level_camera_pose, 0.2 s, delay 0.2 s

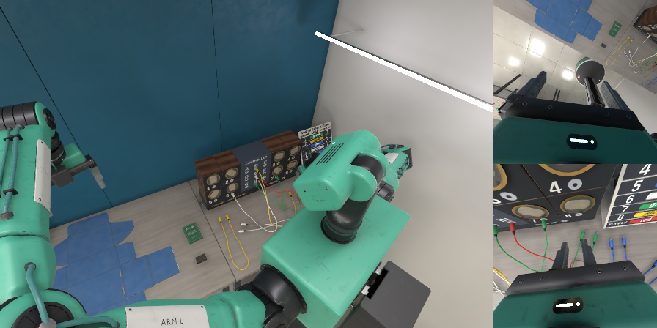R 324 1131 1083, -25 86 44, 87 0 50, 26. L -397 503 397, 0 100 0, 71 0 70, 110. Base. Camera 1283, 1 70 71, 100 -1 0
R581783521475586544587500550026 L401626349500600500571500570110 B500500500

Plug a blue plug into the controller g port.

R600794529475587542586500550026
